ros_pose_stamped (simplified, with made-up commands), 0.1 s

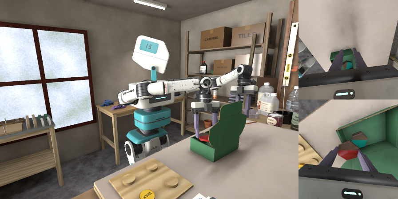R 576 -58 149, 17 -11 -98, 51 86 -1, 77. L 610 221 203, 13 -20 -97, 99 -2 14, 38. Base. Camera 1022 -702 502, -80 55 -22, 57 82 -3
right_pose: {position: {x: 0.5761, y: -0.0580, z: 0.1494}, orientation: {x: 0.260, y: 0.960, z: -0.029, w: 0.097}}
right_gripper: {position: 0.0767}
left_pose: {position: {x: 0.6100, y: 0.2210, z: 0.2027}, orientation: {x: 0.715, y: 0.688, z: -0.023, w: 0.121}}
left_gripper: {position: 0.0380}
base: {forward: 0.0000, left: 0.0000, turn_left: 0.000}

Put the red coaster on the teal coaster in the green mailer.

right_pose: {position: {x: 0.5858, y: -0.0164, z: 0.1381}, orientation: {x: 0.266, y: 0.958, z: -0.027, w: 0.100}}
right_gripper: {position: 0.0667}
left_pose: {position: {x: 0.6098, y: 0.2210, z: 0.2028}, orientation: {x: 0.715, y: 0.688, z: -0.023, w: 0.122}}
